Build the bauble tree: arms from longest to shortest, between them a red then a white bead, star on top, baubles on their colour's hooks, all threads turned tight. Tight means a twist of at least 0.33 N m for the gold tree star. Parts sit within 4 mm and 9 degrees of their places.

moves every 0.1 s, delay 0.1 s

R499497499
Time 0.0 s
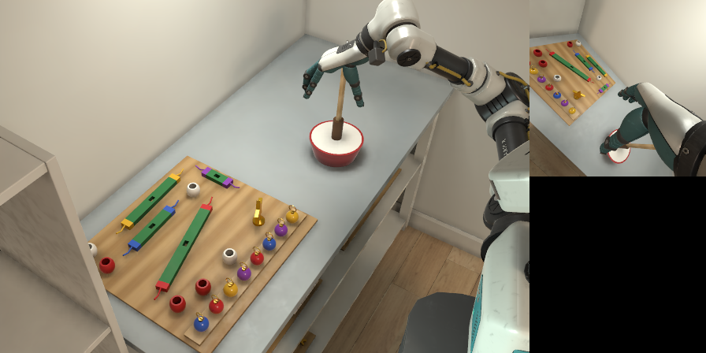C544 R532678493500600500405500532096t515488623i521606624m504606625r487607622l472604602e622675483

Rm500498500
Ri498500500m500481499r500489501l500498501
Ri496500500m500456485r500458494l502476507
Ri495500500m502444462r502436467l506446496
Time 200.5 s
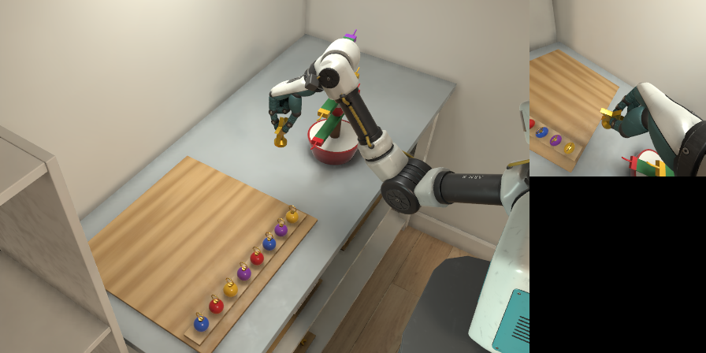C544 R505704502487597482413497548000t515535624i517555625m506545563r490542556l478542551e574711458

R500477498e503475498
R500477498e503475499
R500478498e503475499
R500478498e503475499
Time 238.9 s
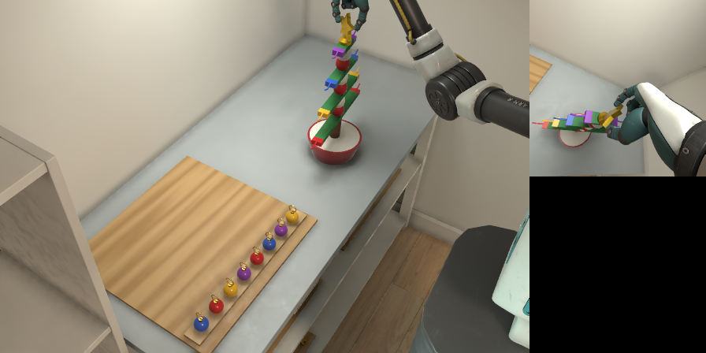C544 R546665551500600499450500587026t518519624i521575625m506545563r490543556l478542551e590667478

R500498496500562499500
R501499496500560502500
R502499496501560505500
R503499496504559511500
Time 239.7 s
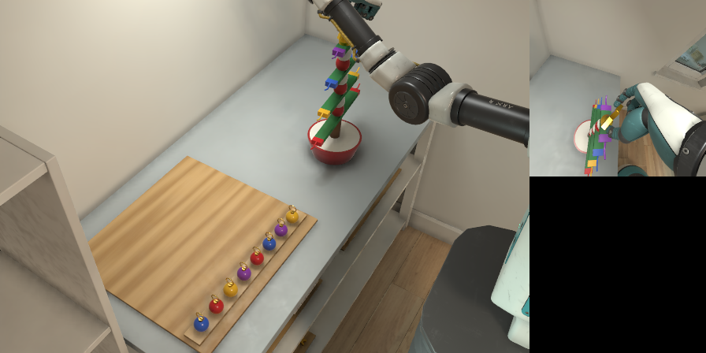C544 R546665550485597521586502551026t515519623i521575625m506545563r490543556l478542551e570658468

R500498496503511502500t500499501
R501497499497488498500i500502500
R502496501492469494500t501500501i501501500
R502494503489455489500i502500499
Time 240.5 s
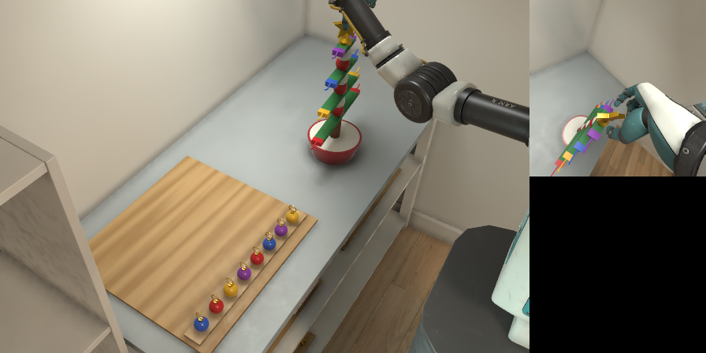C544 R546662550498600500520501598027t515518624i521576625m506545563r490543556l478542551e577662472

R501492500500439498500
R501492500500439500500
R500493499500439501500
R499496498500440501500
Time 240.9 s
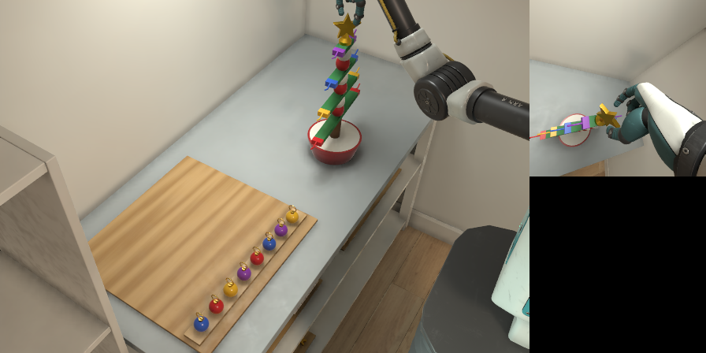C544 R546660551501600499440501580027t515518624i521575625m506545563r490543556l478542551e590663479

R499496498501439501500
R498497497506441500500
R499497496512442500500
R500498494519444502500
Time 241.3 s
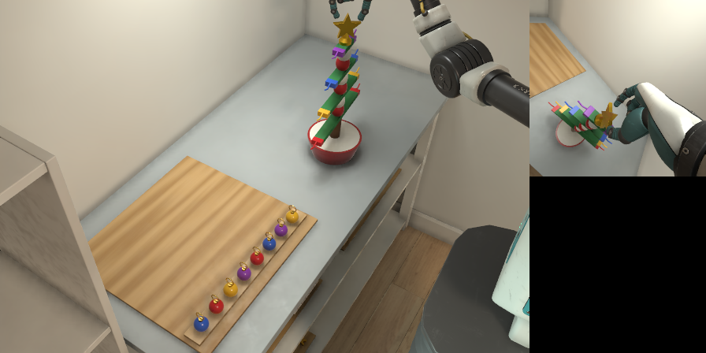C544 R545660551500600508401499511027t515518624i521575625m506545563r490543556l478542551e594652484

R502498494523445506500
R504501495520450508500
R505503497515455509500
R503508497508471506500
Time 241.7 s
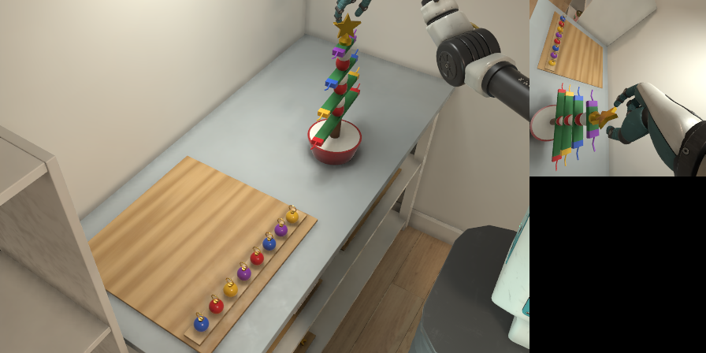C544 R546660551478594527417496444027t515518624i521575625m506545563r490543556l478542551e596647486

R501512497
R500510497
R501503497500500500500
hold
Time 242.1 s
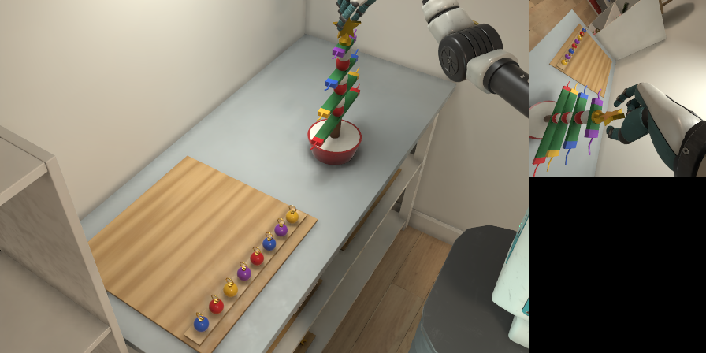C544 R545664551473592526424496435027t515518624i521575625m506545563r490543556l478542551e597647486

hold
hold
R499499498496517497500
R497498499491534494500
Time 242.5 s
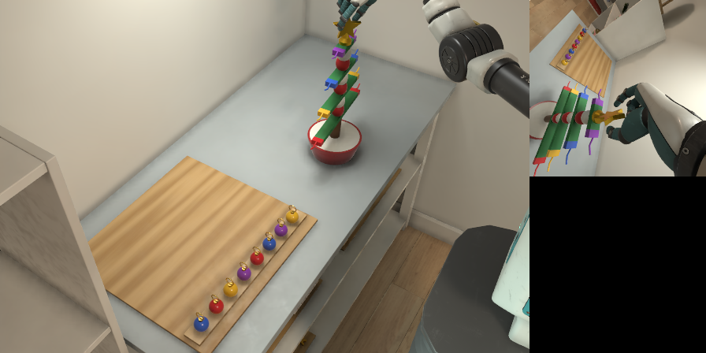C544 R545664551476593527420496440027t515518624i521575625m506545563r490543556l478542551e598649486

R497499500484546491500
R498497501479551492500
R499498501479554495500
R500498501482555499500t502501500
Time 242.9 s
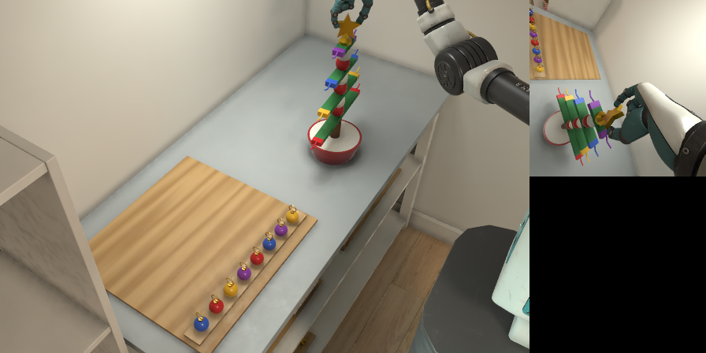C544 R545665551499600510400499504027t514518624i521575625m506545563r490543556l478542551e596655484

R502499499489557501500t503502500
R502498498496557501500t504502500i499500501
R501499497499559500500t504502500
R501498497500560500500i498498500
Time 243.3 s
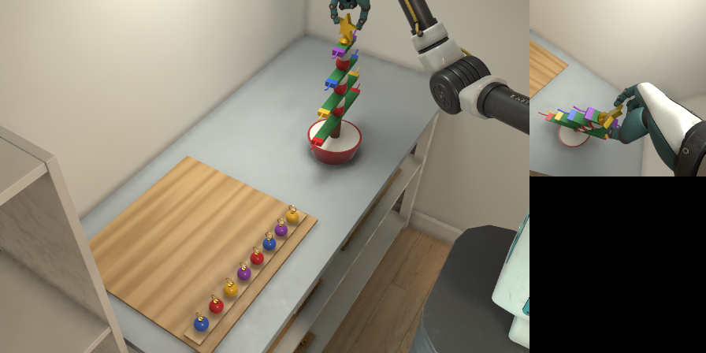C544 R546665551500600500432500573026t517519624i521576626m506545563r490543556l478542551e593665480

R500498497500561500500
R500499497500560500500
R501498497500560502500
R502498496500560505500
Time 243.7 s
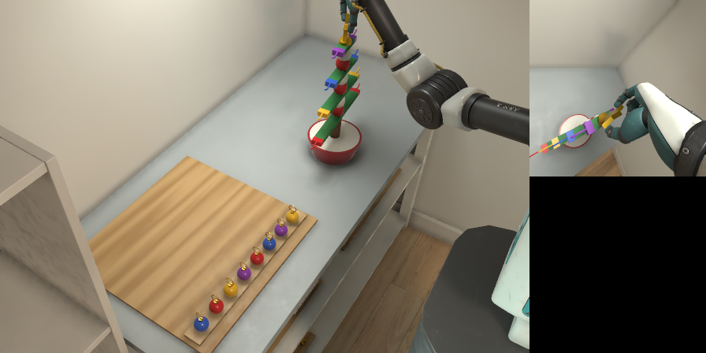C544 R546665551498600500509500600026t517519625i520575626m506545563r490543556l478542551e579665472

R502499495503559510500
R502499494507558514500
R502499494511554514500
R501499494511547511500
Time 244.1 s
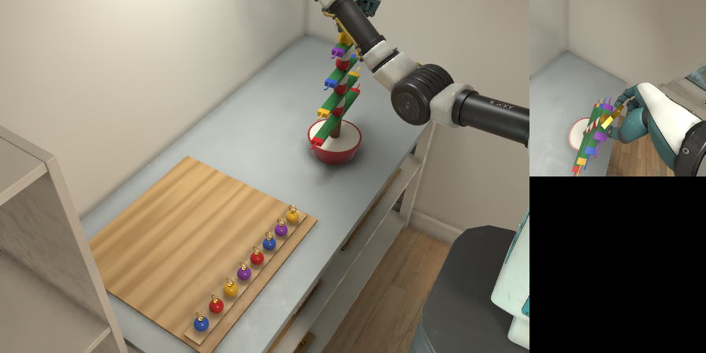C544 R546665550485598515577502564026t517519625i520574626m506545563r490543556l478542551e572659469

R501499495508531507500
R500498497503513503500
R501497499497490498500
R502496501492471494500
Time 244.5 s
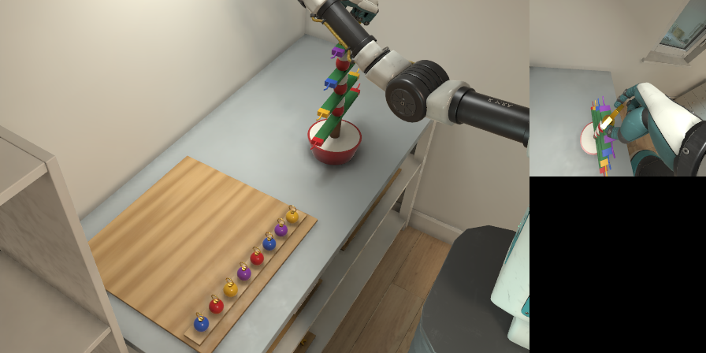C544 R546665550485596523589503546025t518519624i520574626m506545563r490543556l478542551e570657468

R502494502489456489500t497499500i502501500
R500492503489448486500i502501500
R498491502493443486500
R498492501497441488500
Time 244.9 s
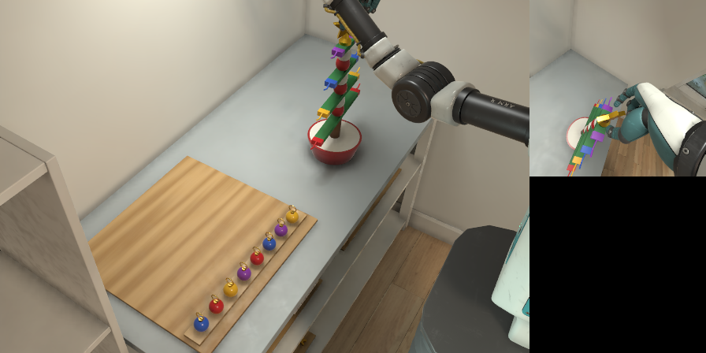C544 R546663550494600502541501591026t515519624i521575626m506545563r490543556l478542551e574660471

R499492500500440493500
R500492500500440497500
R501492500500439500500
R501493499500440501500
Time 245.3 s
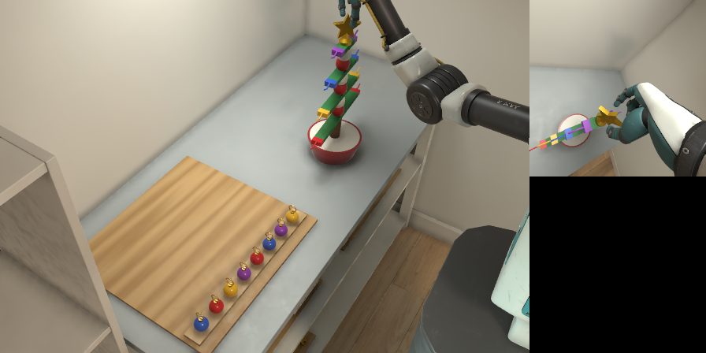C544 R546661551501600500461501592026t515519624i521575626m506545563r490543556l478542551e586664477

R500495499500439501500
R499496499501439501500
R498497497505440500500
R498497495511442499500
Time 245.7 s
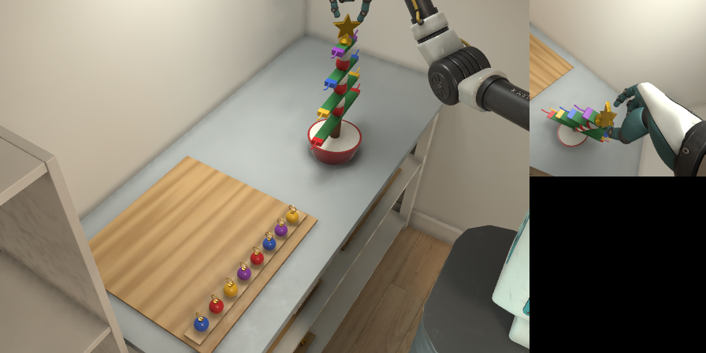C544 R546660551501600503406500533026t515519624i521575626m506545563r490543556l478542551e594655483

R500497494519443501500
R502498494523445505500
R504501495521449509500
R505503496515454509500
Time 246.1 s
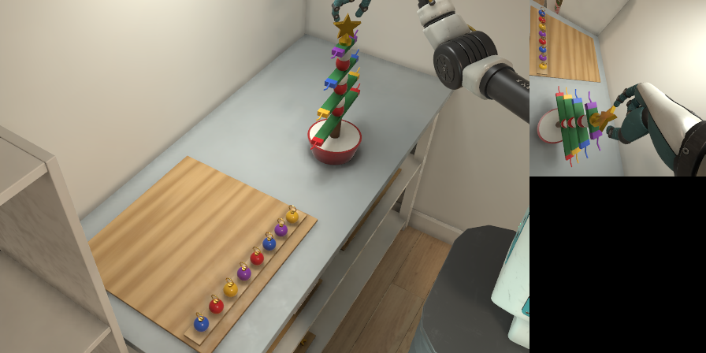C544 R545660551485595526409497459026t515519624i521575626m506545563r490543556l478542551e596650485

R503508497508469506500
R501512497503486503500
R500511497
hold
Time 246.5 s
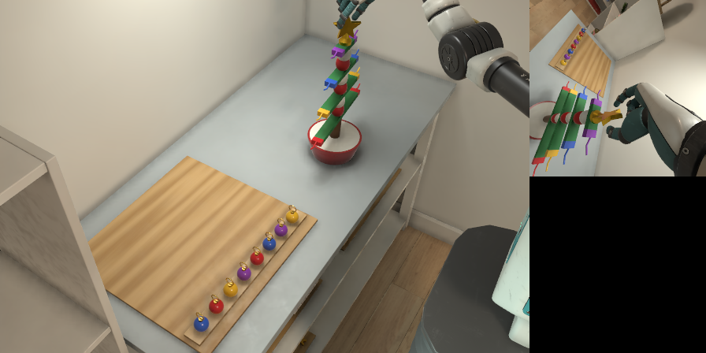C544 R545665551472592526424496435026t515519624i521575626m506545563r490543556l478542551e597647486

hold
hold
hold
R500499498497516497500
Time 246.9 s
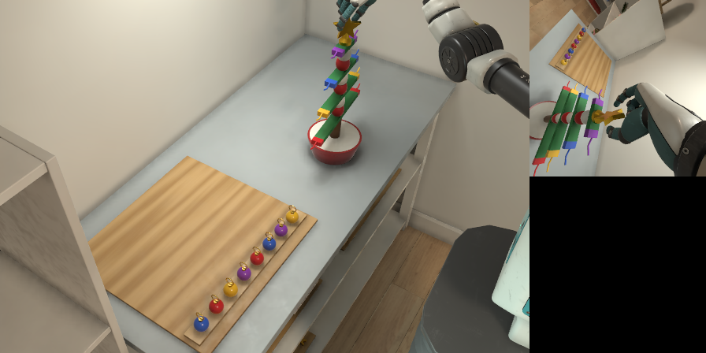C544 R545665551473592526424496435026t515519624i521575626m506545563r490543556l478542551e597647486

R499499498492533493500
R498500499484546491500
R498498500479551492500
R499499501478555496500t502501500
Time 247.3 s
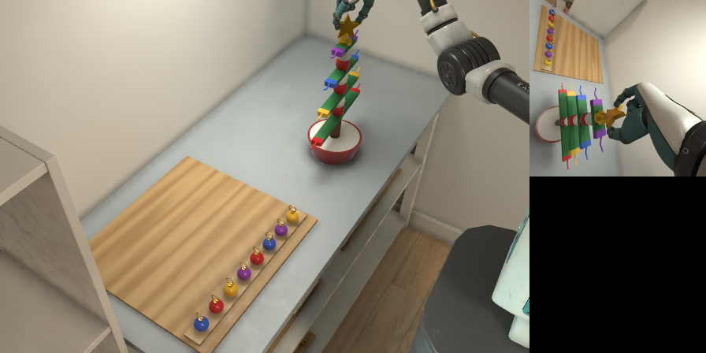C544 R546665551495598517401498485027t513518624i522575626m506545563r490543556l478542551e597654484

R500499501482557499500t504501500i499500500
R502499500489557501500t506502500
R502499498496557501500t507502499i498499499
R501500497500558501500t506503499
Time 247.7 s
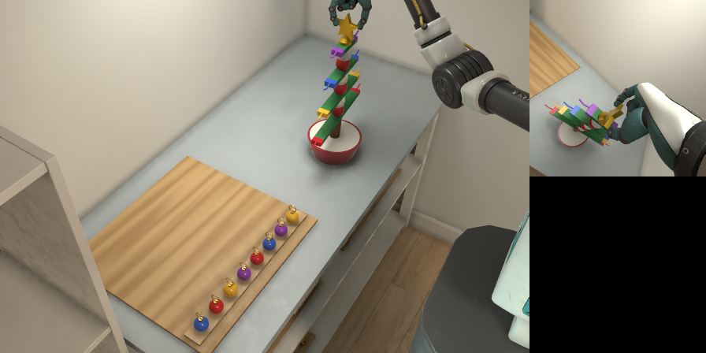C544 R546665551501600500419500559027t516519624i521576625m506545563r490543556l478542551e596664481

R501500497500559500500i497497499
R501499497500561500500t502502500
R501499497500561500500
R501499497500556500500
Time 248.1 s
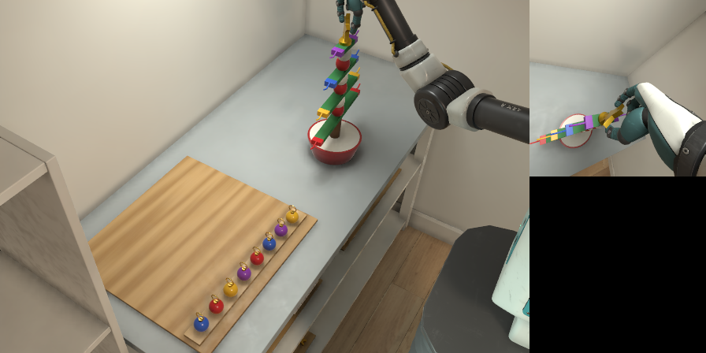C544 R546666550499600500488500599027t517518624i519575625m506545563r490543556l478542551e583668474

R502499497500548501500
R503499498500530501500
R503499498500511500500t497501500i503500501
R502497499500489499500t495501501i505500502
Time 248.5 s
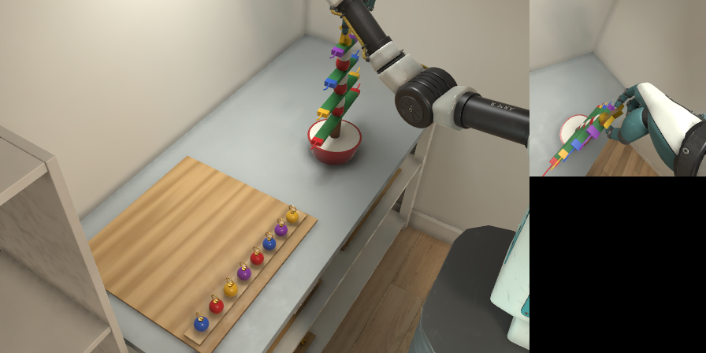C544 R546666550498600501531500595027t516518624i520575625m506545563r490543556l478542551e576663471

R502496499500470497500t494502501i505499502
R501495500500455498500t498500501i502499501
R500496500500448499500t502500499i498500499
R499497500500444500500
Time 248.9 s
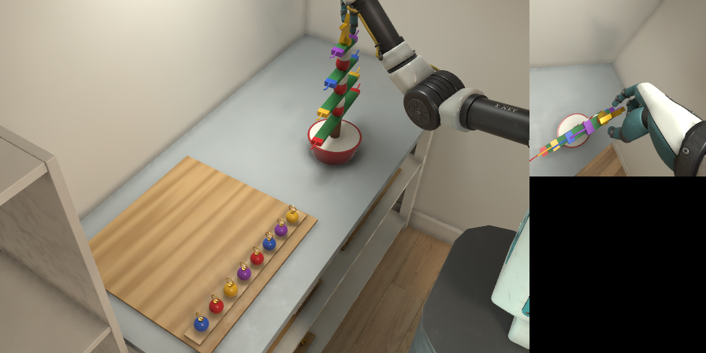C544 R547665551500600500479500598026t512519625i524574626m506545563r490543556l478542551e584667475

R499498499500443500500t503499499
R499497499500442500500i499500500
R499497498500443500500i499500500
R498496498503443500500
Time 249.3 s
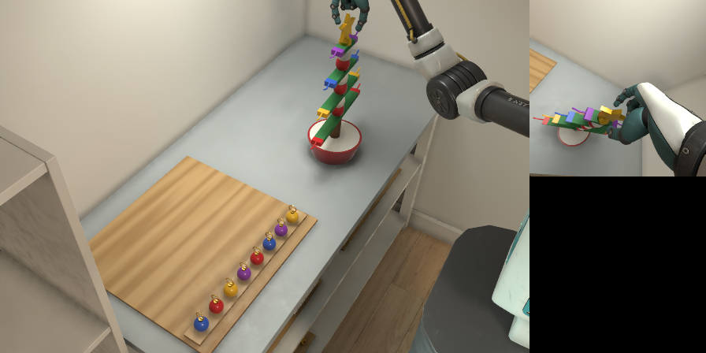C544 R546665551502600501416501555027t515518624i521575626m506545563r490543556l478542551e595663482

R498497496507445500500
R500497495513451501500
R501497494517459502500
R502497496513474502500
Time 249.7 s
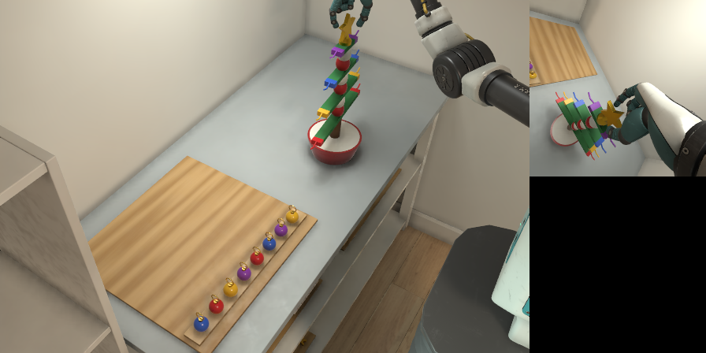C544 R545665551497599516401498490027t515518624i521575626m506545563r490543556l478542551e596655484

hold
R500498498501498501500
hold
hold
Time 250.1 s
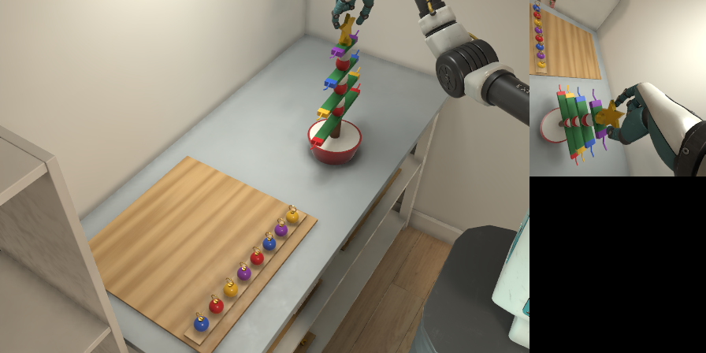C544 R545665551494598521402498480027t515518624i521575626m506545563r490543556l478542551e597655484

R500499498502495501500
R500499498505489502500
R500499498506485503500
R501498498505486503500
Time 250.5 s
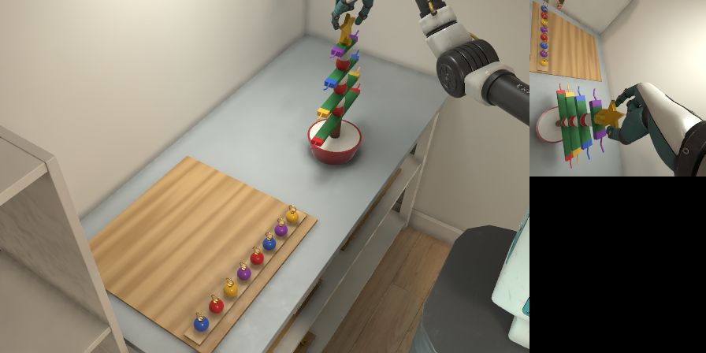C544 R545665551489596524405497468027t515518624i521575626m506545563r490543556l478542551e598655485

R501498498504490502500
R501499497502494501500
R501499497501496500500t499501501
R501498498501497500500t498501501
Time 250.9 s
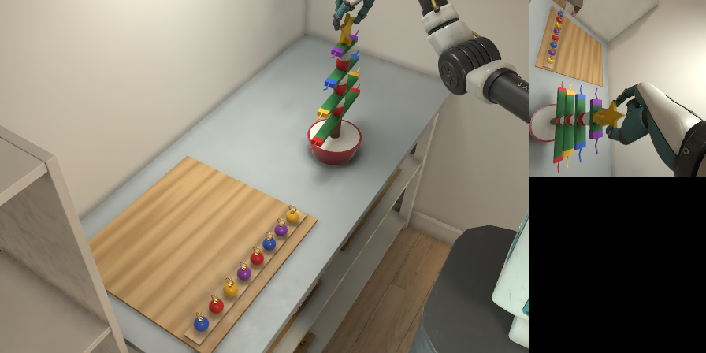C544 R545665551484595526409497458027t516518624i521575626m506545563r490543556l478542551e598654485

R501498498501497500500t497502501
hold
R500499498500498500500t496502499i500500499
R500499498i501499499
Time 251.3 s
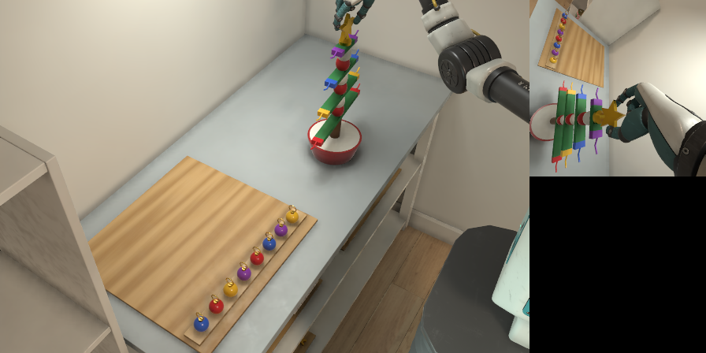C544 R545665551484595527411497455026t515519625i521576625m506545563r490543556l478542551e598653485

R500498498501498501500t496501498i501498499
R500498498500500501500t496501498
R500497498498507499500t496501498i501498501
R500497498496514498500
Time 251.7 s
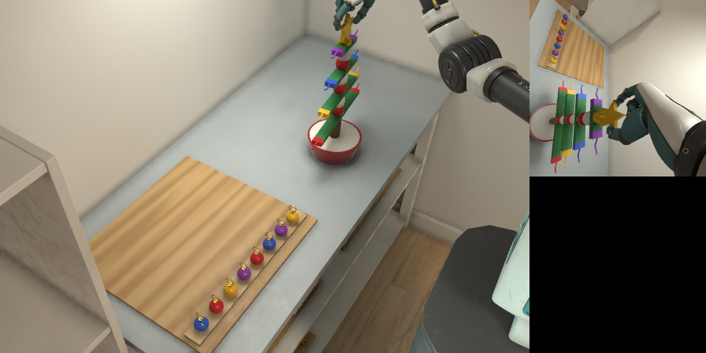C544 R545665551484595526410496458026t514519623i522575625m506545563r490543556l478542551e598653485

R499497498497512498500t501500502i499501501
Rt504500503i499501500
Rt505500503
Rt502500500
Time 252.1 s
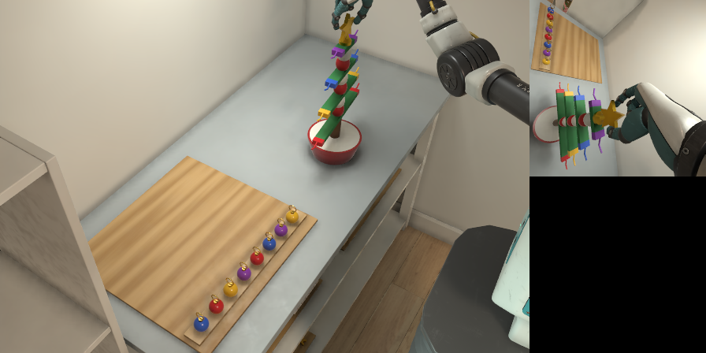C544 R545665551489596525405497467027t516518626i521575626m506545563r490543556l478542551e598655485

Rt499500499
R502498497501497501500
R503498497503490502500
R504498497504487502500
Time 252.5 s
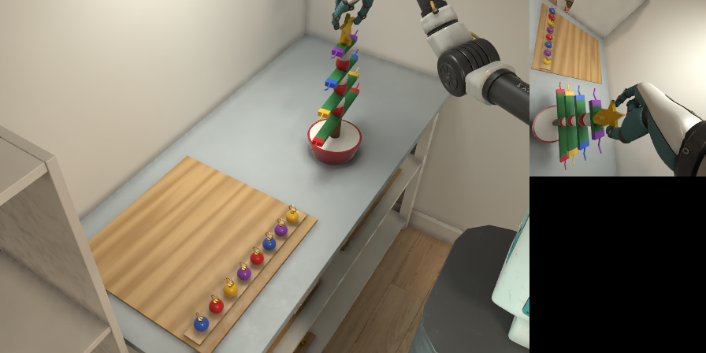C544 R545665551486596526407497462027t515518625i521575626m506545563r490543556l478542551e598655485

R503498498503490501500
R502499497502494500500
R501499497501496500500
hold
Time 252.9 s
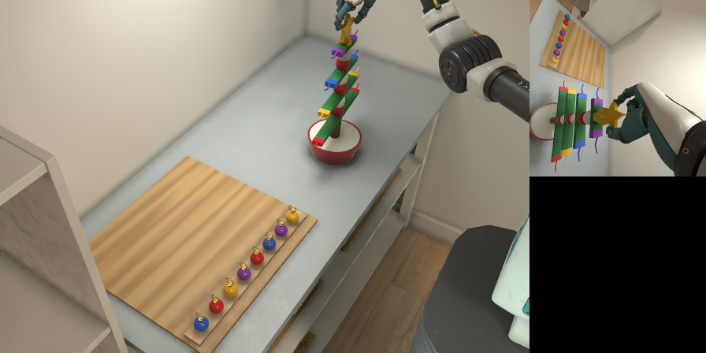C544 R546665551482595527412497452027t515518625i520576626m506545563r490543556l478542551e598653485

R501499497500498501500i501499500
R501499497501497501500t499501499i502498499
Ri503498499
Rt498502499i503497499
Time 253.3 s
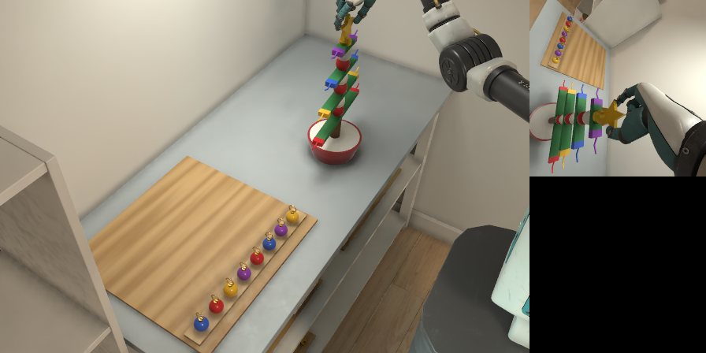C544 R545665551480594527413496450027t516518624i521576625m506545563r490543556l478542551e599653485

R501498497500498500500i503496500
R501498497499503499500t497503500
R501497497497513498500t496503500i501496501
R501497497496516497500t499500501i497500501
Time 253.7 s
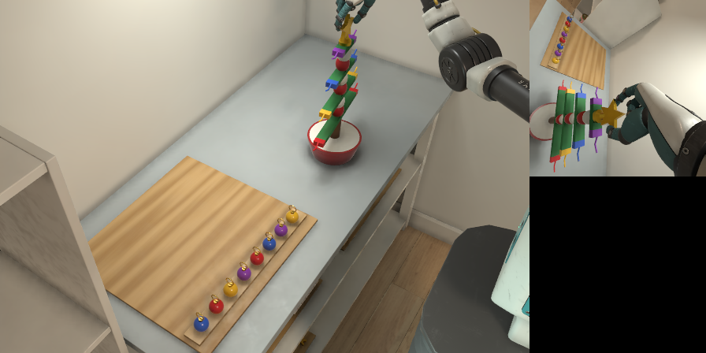C544 R545665551483595526410497456025t514519624i523575625m506545563r490543556l478542551e599654485

R501497498498510498500t501498501i495501500
R500498498t502498500i495501499
Ri498500499
R500498498500500500500i501500500
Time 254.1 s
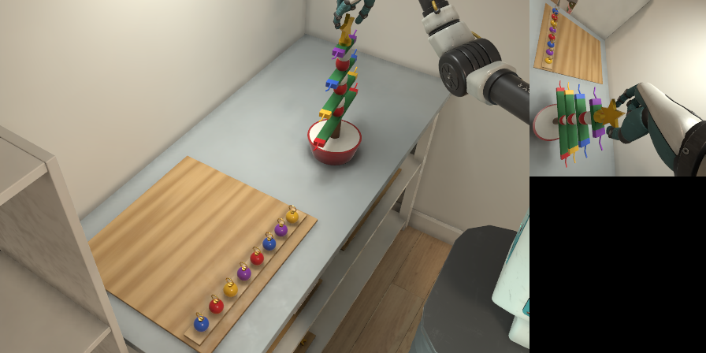C544 R546665551487596526407497464027t515518624i518575625m506545563r490543556l478542551e599655485

R500496498500501500500i503500500
R499488497498505500500
R498479497496509499500
R499470497497507499500
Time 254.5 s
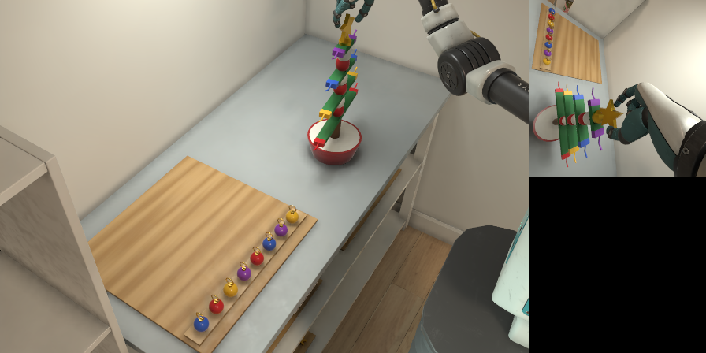C544 R545661551489597524405497470027t515518624i521575625m506545563r490543556l478542551e597653485

R499468497
R500476497
hold
hold
